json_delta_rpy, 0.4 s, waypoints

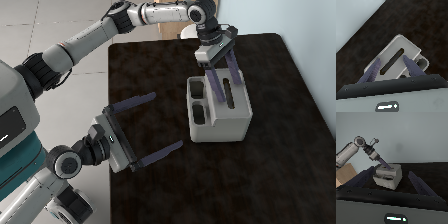R 449 304 231, 28 94 -17, 87 -33 -37, 128. L 482 586 136, 48 0 -88, 1 -100 0, 83. Camera 781 -114 907, -39 51 -77, 79 62 1

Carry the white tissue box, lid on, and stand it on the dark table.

{"right": {"position": {"x": 0.7, "y": 1.2, "z": -1.0}, "rotation": {"roll": -0.1, "pitch": 0.1, "yaw": 0.0}}, "left": {"position": {"x": 8.5, "y": 75.0, "z": -9.9}, "rotation": {"roll": 0.0, "pitch": 0.7, "yaw": 2.9}}}
